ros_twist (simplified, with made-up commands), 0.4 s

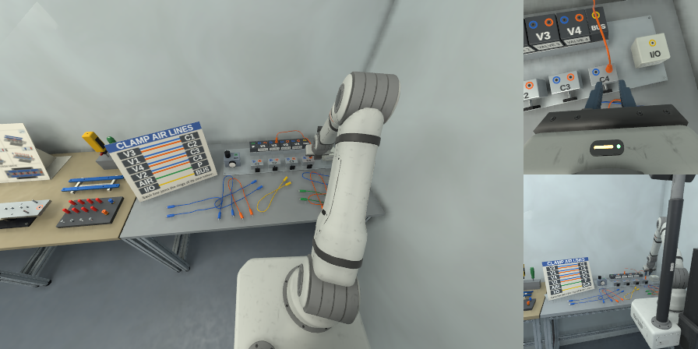R 680 -161 112, 54 -14 -83, -9 -99 11, 29. Base. Camera 1 146 755, 65 -3 -76, -4 -100 0

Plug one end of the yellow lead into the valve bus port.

twist: {linear: {x: -0.041, y: 0.027, z: 0.055}, angular: {x: -0.01, y: 0.57, z: 0.38}}
gripper: {position: 0.029}
cmd_vel: {linear: {x: 0.000, y: 0.000}, angular: {z: 0.000}}
